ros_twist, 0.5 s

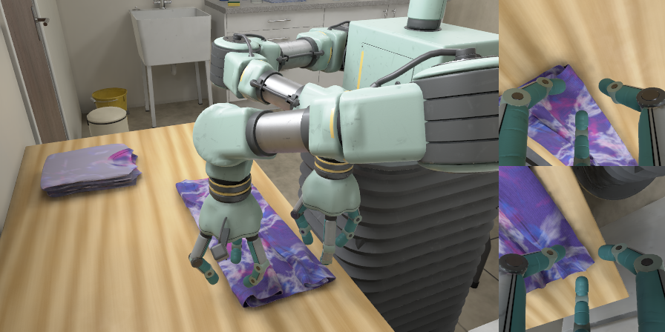R 323 185 56, -1 0 -100, -53 85 0, 46, tips 0 -31 147, 27 16 146, -27 15 146. L 493 184 56, 0 0 -100, 100 3 0, 47, tips 0 32 147, 27 -16 147, -27 -16 147. Base. Camera 637 631 509, -32 -81 -49, -93 36 0

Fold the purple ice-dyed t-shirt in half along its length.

right_twist: {linear: {x: -0.003, y: -0.005, z: -0.058}, angular: {x: 0.00, y: 0.01, z: -0.02}}
right_gripper: {position: 0.046}
right_thumb: {thumb_x: 0.000, thumb_y: 0.000, thumb_z: 0.000}
right_index: {index_x: 0.000, index_y: 0.000, index_z: 0.000}
right_middle: {middle_x: 0.000, middle_y: 0.000, middle_z: 0.000}
left_twist: {linear: {x: -0.002, y: -0.003, z: -0.058}, angular: {x: 0.00, y: 0.01, z: -0.03}}
left_gripper: {position: 0.047}
left_thumb: {thumb_x: 0.000, thumb_y: 0.000, thumb_z: 0.000}
left_index: {index_x: 0.000, index_y: 0.000, index_z: 0.000}
left_middle: {middle_x: 0.000, middle_y: 0.000, middle_z: 0.000}
cmd_vel: {linear: {x: 0.000, y: 0.000}, angular: {z: 0.000}}
